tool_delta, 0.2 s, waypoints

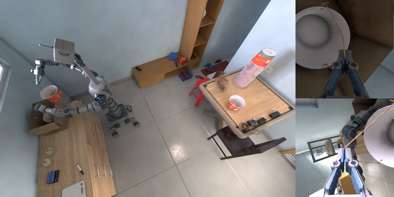R -1196 924 782, -18 51 -84, 11 86 50, 0. L -1328 1255 615, -52 84 17, -79 -55 28, 0. Base. Camera 2314, -6 86 51, 100 6 0

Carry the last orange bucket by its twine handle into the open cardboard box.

R500500500500500500499 L500492505505500500500 B500500500
